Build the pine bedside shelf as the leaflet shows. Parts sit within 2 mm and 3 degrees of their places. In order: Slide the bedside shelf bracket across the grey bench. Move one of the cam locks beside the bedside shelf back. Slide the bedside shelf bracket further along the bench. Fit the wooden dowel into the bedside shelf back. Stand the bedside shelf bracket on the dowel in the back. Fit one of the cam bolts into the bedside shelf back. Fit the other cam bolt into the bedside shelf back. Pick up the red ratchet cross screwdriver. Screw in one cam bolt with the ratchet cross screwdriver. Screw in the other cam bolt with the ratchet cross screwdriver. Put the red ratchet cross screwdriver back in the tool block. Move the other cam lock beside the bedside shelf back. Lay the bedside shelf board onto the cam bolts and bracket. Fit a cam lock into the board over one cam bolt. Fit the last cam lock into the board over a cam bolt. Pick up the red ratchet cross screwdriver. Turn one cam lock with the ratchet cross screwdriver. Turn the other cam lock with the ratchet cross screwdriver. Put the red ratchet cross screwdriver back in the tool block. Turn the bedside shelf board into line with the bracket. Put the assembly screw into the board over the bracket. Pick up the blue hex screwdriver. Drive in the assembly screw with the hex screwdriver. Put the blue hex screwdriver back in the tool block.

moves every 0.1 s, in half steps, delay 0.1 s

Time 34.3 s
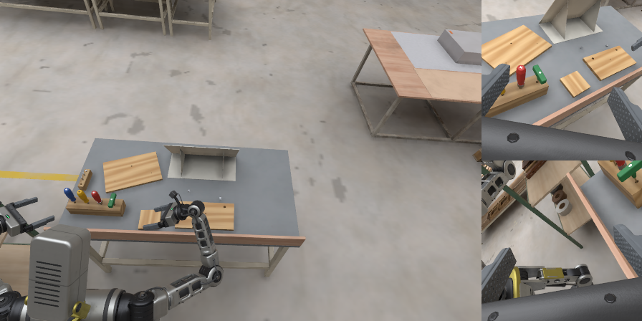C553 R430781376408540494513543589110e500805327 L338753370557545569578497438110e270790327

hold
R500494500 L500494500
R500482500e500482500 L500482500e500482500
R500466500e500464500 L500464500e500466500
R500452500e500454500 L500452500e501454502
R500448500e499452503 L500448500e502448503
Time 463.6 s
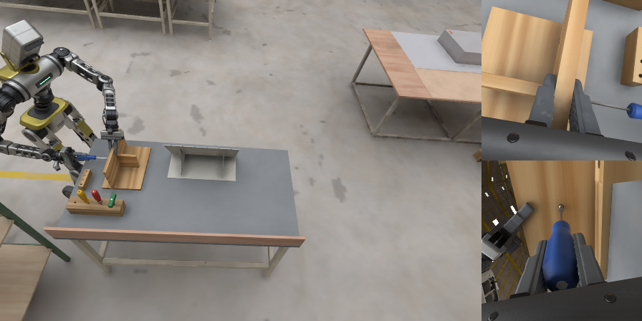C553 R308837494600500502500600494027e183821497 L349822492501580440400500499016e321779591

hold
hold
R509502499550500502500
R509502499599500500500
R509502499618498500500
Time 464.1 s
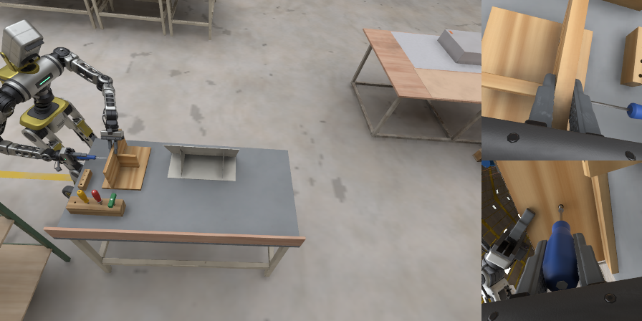C553 R308837494600500501500599514027e183821497 L349822492501580440400500499016e321779591

R510502501619498499500
R510502501620500501500
R509502499620500501500
R509502499619498499500
R509502499619498499500
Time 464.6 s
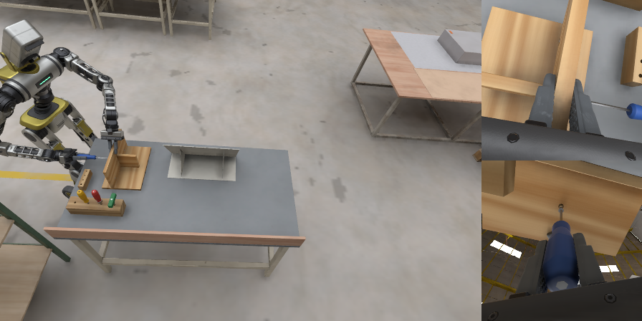C553 R308837495600498501500534594027e184820492 L349822492501580440400500499016e321779591

R509500499620498501500
R509500499620498501500e513490464
R509502499619498499500e515488463
R509502499619500499500e516488464
R509500499620500501500e516488464
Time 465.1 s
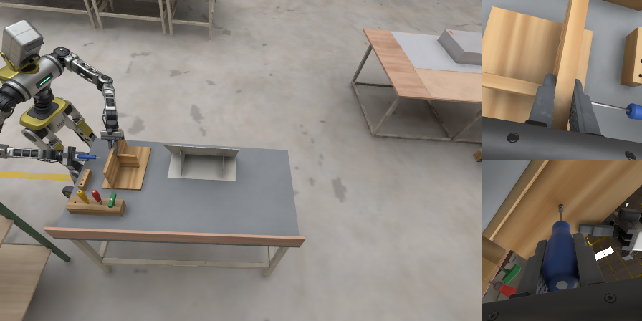C553 R308837495600498499499433574027e185817484 L349822492501580440400500499016e321779591

R509500499619498499500e517488466
R510502496619498499500
R508502497619500499500
R509502499620500501500
R508502497612500499500
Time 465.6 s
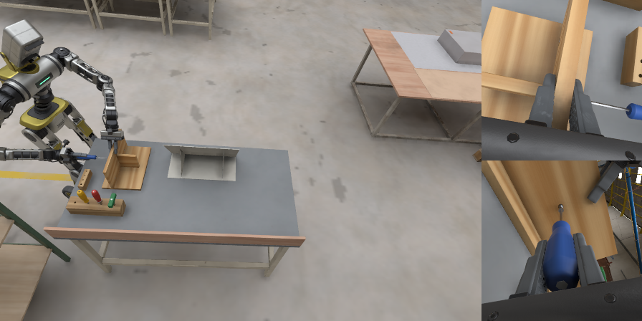C553 R308837494600499498499403476027e189813476 L349822492501580440400500499016e321779591

R497502499566500499500
R487502498510500501500
R487502498452500502500
R494502499405500502500
R500500500385500501500
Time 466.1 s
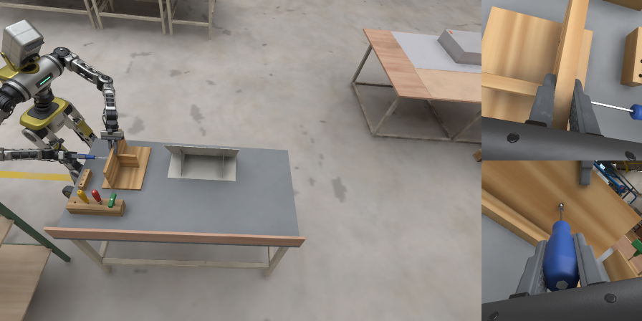C553 R307837494600500498499416445027e188811473 L349822492501580440400500499016e321779591

R500502500383500502500
R502502499383500502500
R502500499383500502500
R501500497382498503500
R502500499382498503500
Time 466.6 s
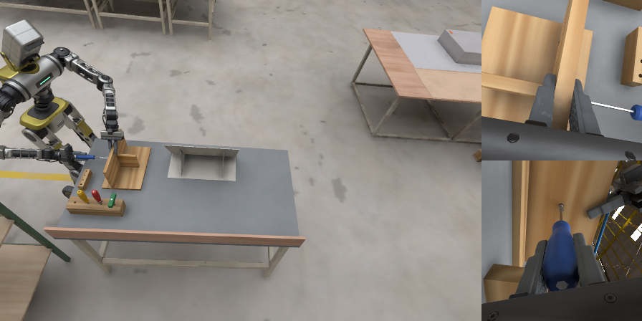C553 R306837495600498498499412548027e185815481 L349822492501580440400500499016e321779591

R500502500382500500500
R500502500382500500500
R502502499383500502500
R502502499383500502500
R502502499383500502500
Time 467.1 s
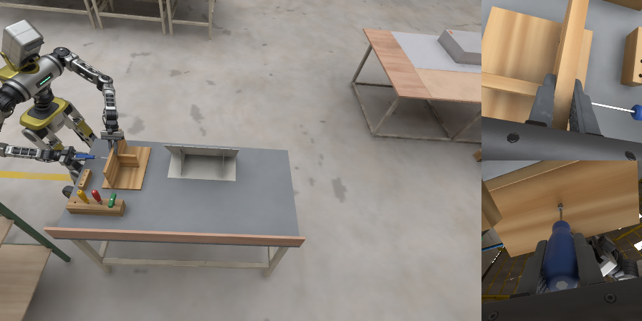C553 R306837495600498501499504600027e182818489 L349822492501580440400500499016e321779591

R502502499383500502500
R501500497383500502500
R500502500383500502500
R502502499382500500500
R502502499382498500500
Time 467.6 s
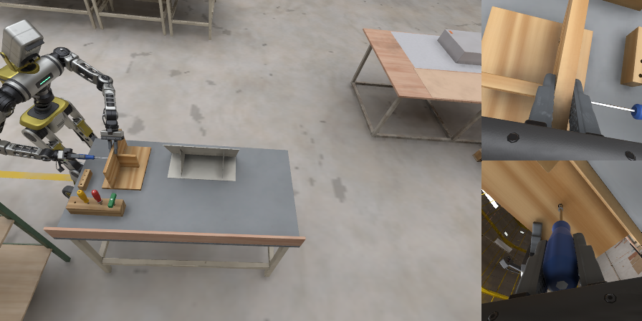C553 R306837495600500502499591541027e181820496 L349822492501580440400500499016e321779591

R501502497383500502500
R502502499392500501500
R506502499433500502500
R511502498477500500500
hold
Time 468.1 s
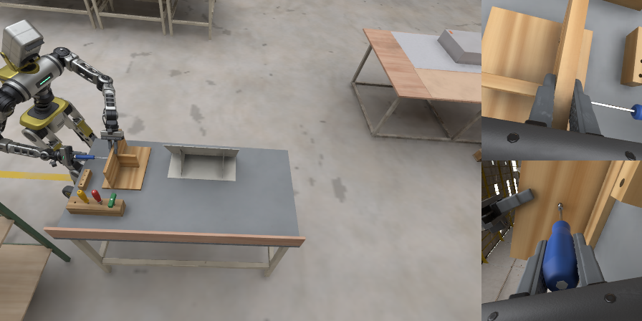C553 R306837494600502501499587450027e181821501 L349822492501580440400500499016e321779591

hold
R502500499500500500500
hold
R503502498
R511500498
R516500499506500501500
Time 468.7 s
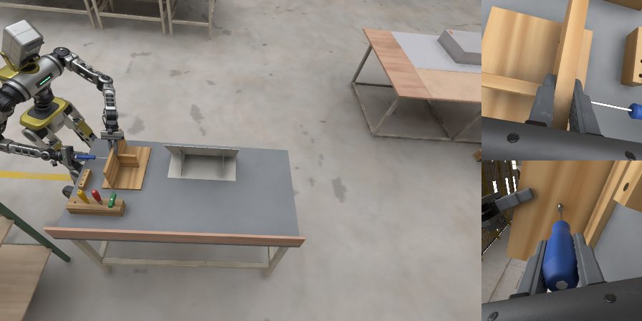C553 R308837495600501501499586448027e182822501 L349822492501580440400500499016e321779591

R513500499532500502500
R513500499559500501500
R513500499573500500500
R513500499570500499500
R513500499547500499500
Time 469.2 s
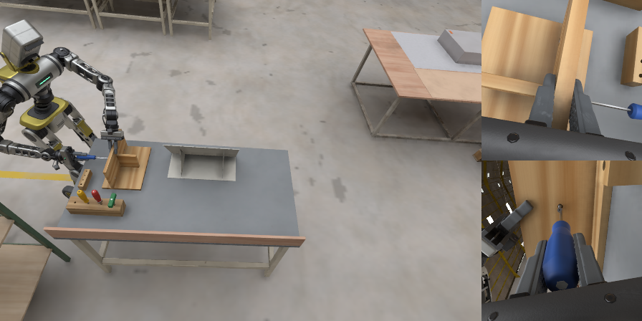C553 R308837495600501501499599488027e183821499 L349822492501580440400500499016e320779591

hold
hold
R502500499e498496489
R490500499496500500500e489490493
R489500497469500500500e489494505
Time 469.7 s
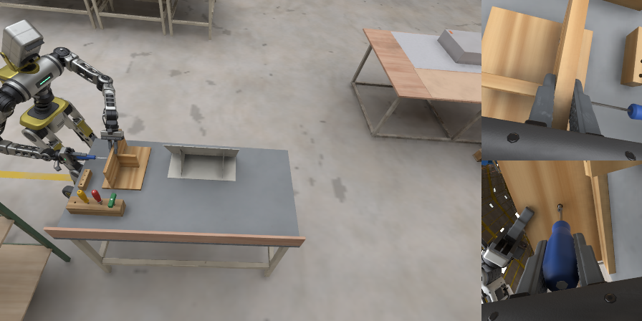C553 R308837495600501502499600501027e183821497 L349822492501580440400500499016e321779591

R493500497441500499500
R499502498427500500500
R502502499433500502500
R506502499458500500500
R511502498
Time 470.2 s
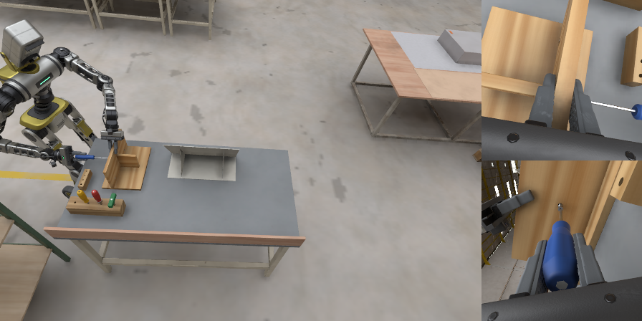C553 R306837495600502501499587451027e181821500 L349822492501580440400500499016e321779591

R509502499
hold
hold
R506500499500498500500
R511502498
R511502498
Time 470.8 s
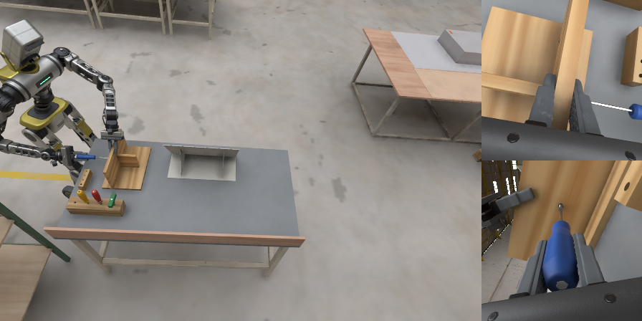C553 R308837495600501501500586448027e182821499 L349822492501580440400500499016e321779591

hold
hold
R504502500
R504502500503500501500
R504502500531500500500
R504502500559500501500
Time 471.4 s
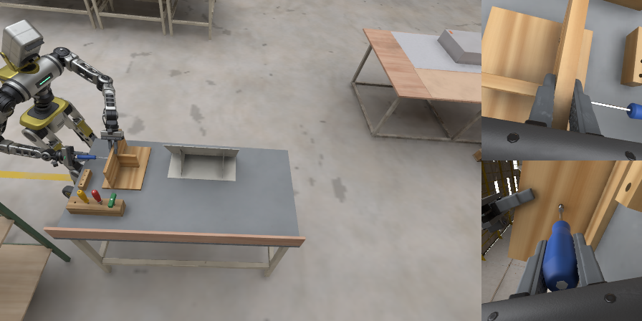C553 R308837494600501501500587450027e183822499 L349822492501580440400500499016e321779591

R503500501574500501500
R503500501578500501500
R503502498580500500500
R503502498579498498500
R503502498579500498500
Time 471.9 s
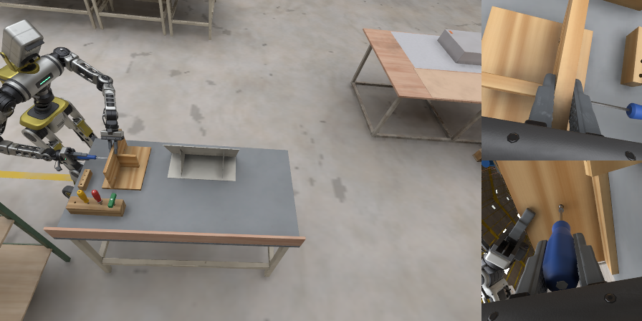C553 R309837495600500501500599511027e183821497 L349822492501580440400500499016e321779591

R504500500575500500500
R507500500548500501500
R512502500
hold
R511502498
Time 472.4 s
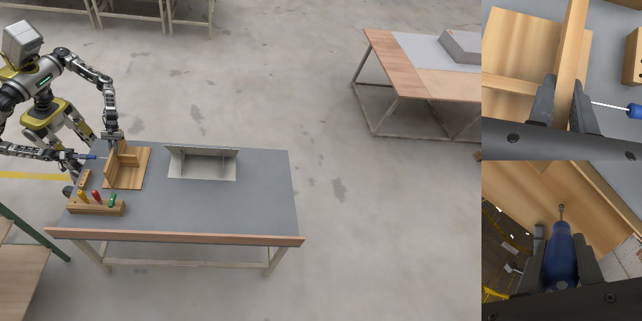C553 R309837495600499501500582557027e184821495 L349822492501580440400500499016e320779591

hold
hold
R511502498547500499500
R512502500593500499500
R512500500610500500500
R512500497612498501500
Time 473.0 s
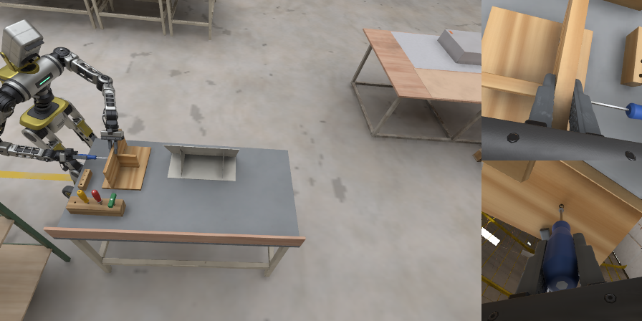C553 R309837495600498501501559581027e184820493 L349822492501580440400500499016e320779591

R512500497613498500500
R512502497613500500500
R512500500613500500500e513494471
R513500499613500500500
R512502497612500499500
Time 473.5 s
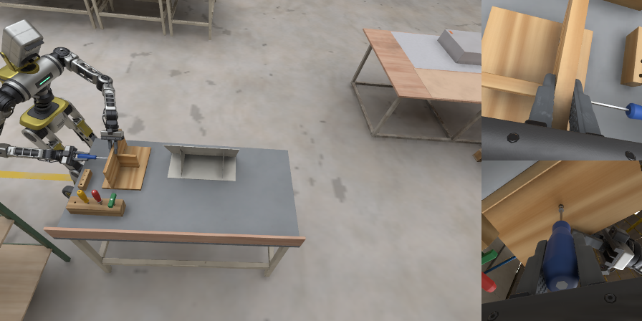C553 R309837494600498499500461592027e185818487 L349822492501580440400500499016e320779591

R512502497612500499500
R512502497613500500500
R512500497613500500500
R512502497613500500500
R512502497613500500500
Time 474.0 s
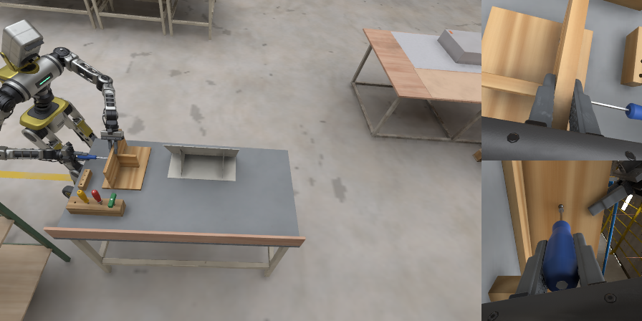C553 R309837494600499498500401514027e188815479 L349822492501580440400500499016e320779591

R512502497613500500500
R511502498603500499500
R499502498559500501500
R489502497506500501500
R487502498448500499500
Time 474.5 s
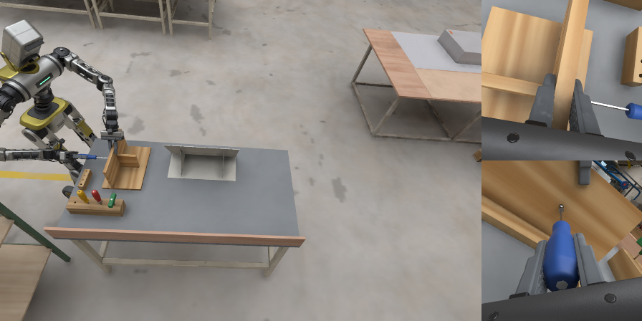C553 R309837494600501499500426433027e189812474 L349822492501580440400500499016e321779591

R493502500404498501500
R500500500386500502500e491510520
R502500499383500502500
R502502499381500501500
R501502497381498501500
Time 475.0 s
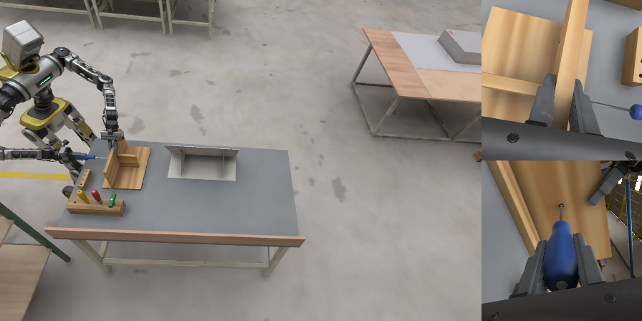C553 R307837494600500498500400507027e187813477 L349822492501580440400500499016e321779591

R499502498383498502500
R500500500383500502500
R502500499382500500500
R502502499382500500500
R502502499383500502500
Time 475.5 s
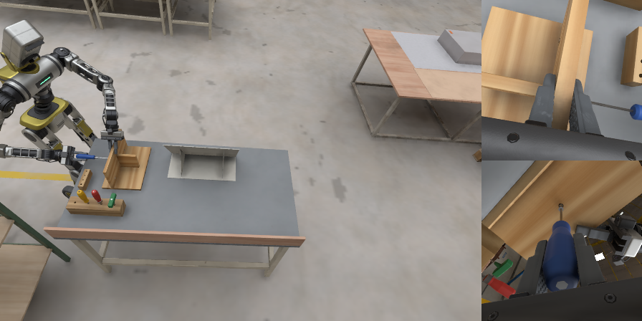C553 R307837494600498500500462592027e184817485 L349822492501580440400500499016e321779591

R500500500383500502500
R500500500383500502500
R502502499383500502500
R502502499383498502500
R502502499385498501500
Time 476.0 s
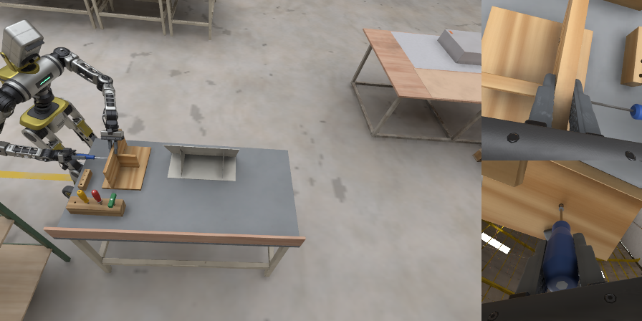C553 R307837494600499501500565576027e182819493 L349822492501580440400500499016e321779591

R501500497384498499500
R502502499382500500500
R500502500383500502500
R502502499392500501500
R506502499432500500500
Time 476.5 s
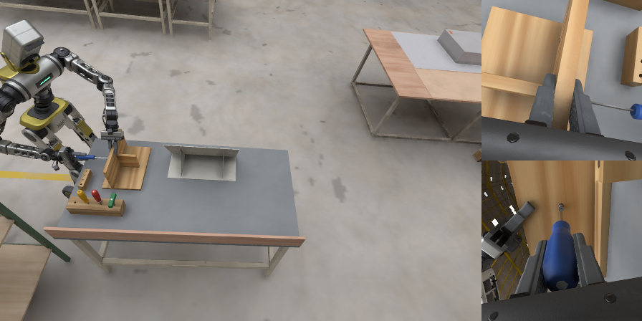C553 R307837494600501502500597477027e182821498 L349822492501580440400500499016e321779591

R511502498
hold
R504500500500500500500
R502500499
hold
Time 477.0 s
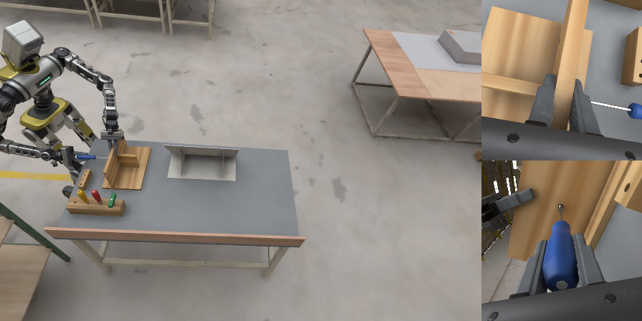C553 R308837494600501501500586449027e183822500 L349822492501580440400500499016e321779591

R503502498
R509502499
R514502500506498501500
R513502499532500502500
R511502498557500500500
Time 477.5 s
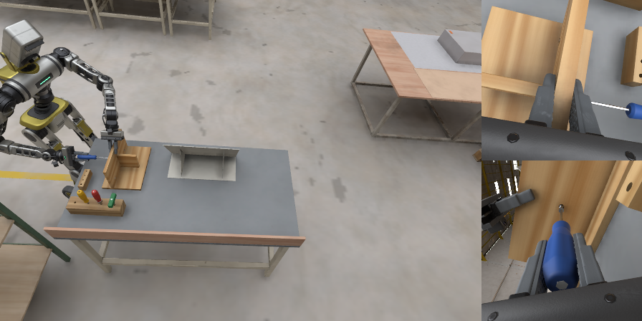C553 R309837494600501502500588453027e184822499 L349822492501580440400500499016e321779591

R509502499571500501500
R509502499571500501500
R509502499548500501500
hold
hold
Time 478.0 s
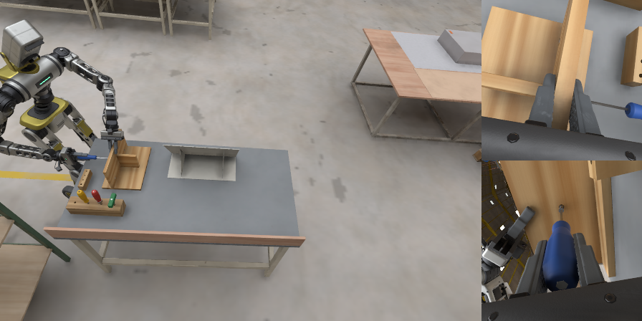C553 R309837494600500502500600500027e184822497 L349822492501580440400500499016e320779591

R510500501552500501500
R510500501602500500500
R509500499620500501500
R509500499620500501500
R509502499619500499500e508494471
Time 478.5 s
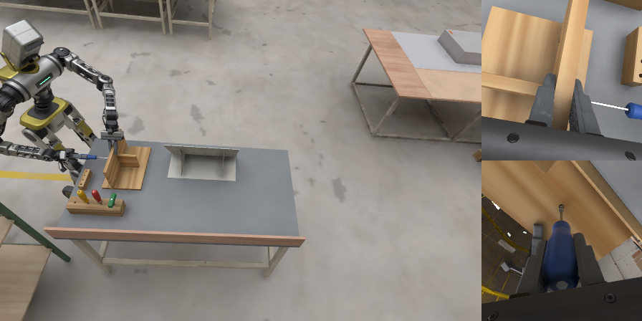C553 R309837495600499501500578562027e184821495 L349822492501580440400500499016e321779591

R509502499621500498500e510494470
R509500499622500499500
R509500499622500499500
R509500499622500499500
R511500498621500498500
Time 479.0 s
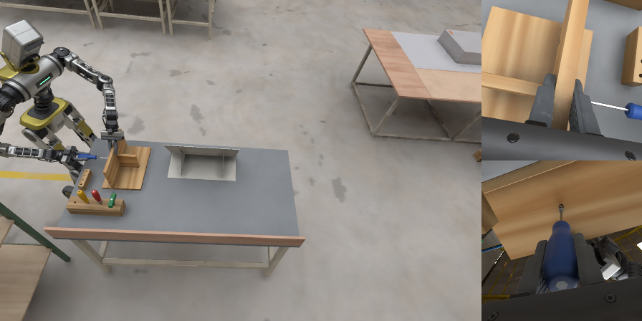C553 R309837495600498499500481598027e185819489 L349822492501580440400500499016e320779591

R511500498619500499500
R511502498619500499500
R511502498622500499500
R510502496622500499500
R511502498622500499500
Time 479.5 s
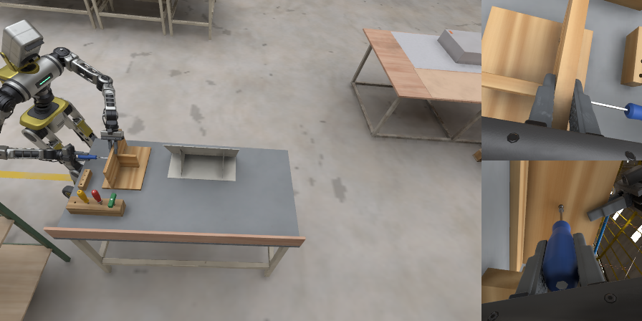C553 R309837494600499498500404530027e187816481 L349822492501580440400500499016e320779591

R511502498622500499500
R511502498622500499500
R508502497613500500500
R497502499567500501500
R488502500508500502500
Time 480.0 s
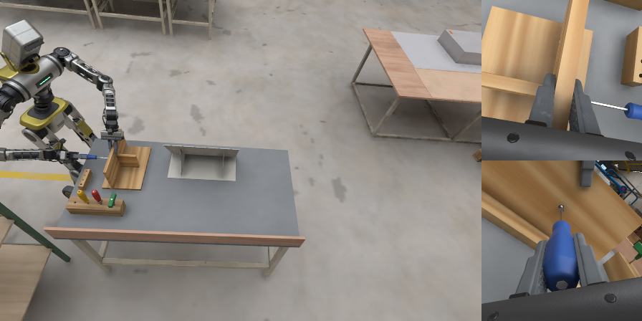C553 R309837494600501499500424435027e190813474 L349822492501580440400500499016e320779591

R487502498451500500500
R492502498407498501500
R500500500386498502500e492508517
R502500499382500500500
R502502499382500500500
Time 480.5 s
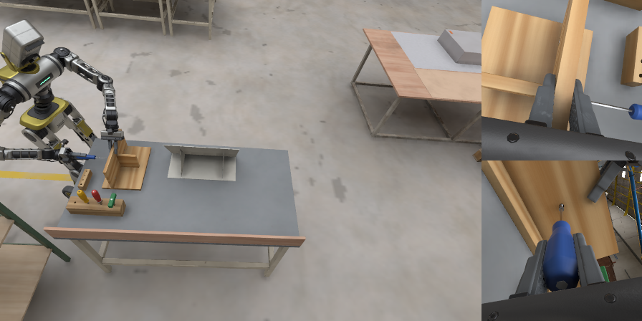C553 R307837494600500499500400496027e187813476 L349822492501580440400500499016e321779591

R502502499382500500500
R500500500383498502500
R500500500383500502500
R502500499382500500500
R502502499382500500500
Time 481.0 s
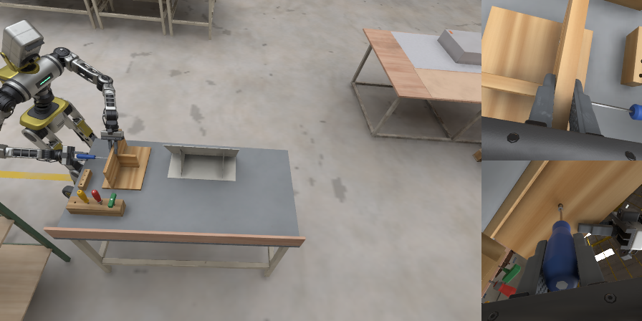C553 R307837495600498499500451587027e184816484 L349822492501580440400500499016e321779591

R501502497383500502500
R499502498383500502500
R500500500383500502500
R502502499383500502500
R502502499382500500500
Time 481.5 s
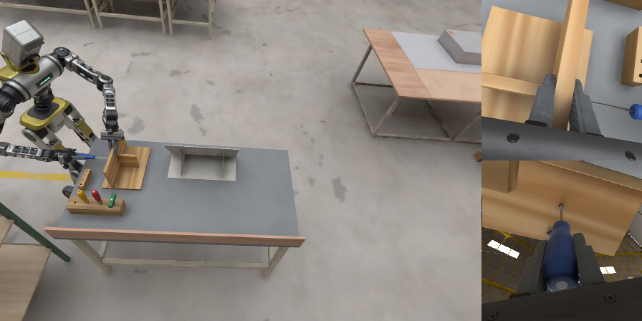C553 R307837495600499501500556583027e183819492 L349822492501580440400500499016e321779591

R500502500382498500500
R500502500383498502500
R502500499383500502500
R502500499383500502500
R502502499392500501500
